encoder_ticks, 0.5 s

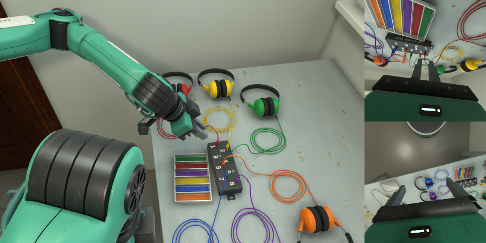R joints 107 33 -89 102 -74 97 -109, 547 -111 337, 0 0 -100, 0 100 0, 110. L joints 64 46 -72 101 -139 73 -120, 708 256 113, 59 5 -81, -8 100 0, 18. Torso joints 636. Camera 612 -236 764, 5 63 -77, 100 -8 0
3262,2422,1041,3212,1205,3153,804,110,2779,2568,1231,3192,470,2879,686,18,636

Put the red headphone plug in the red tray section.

3262,2422,1041,3212,1205,3153,804,110,2757,2533,1216,3106,447,2818,669,18,636
